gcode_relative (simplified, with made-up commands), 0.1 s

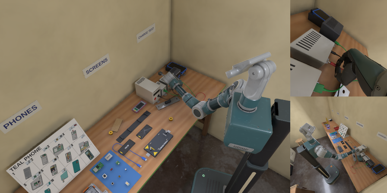R 490 -486 38, 4 0 -100, -42 -91 -1, 0, tips 17 37 107, 19 52 109, 7 44 67, -10 41 60, -22 41 54. Base. Camera 211 694 1226, 29 -63 -72, -93 -35 -7

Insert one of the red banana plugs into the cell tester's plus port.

G91 G1 X1.4 Y-1.5 Z0.1 A-0.4 B-0.4 C0.5 S0.0
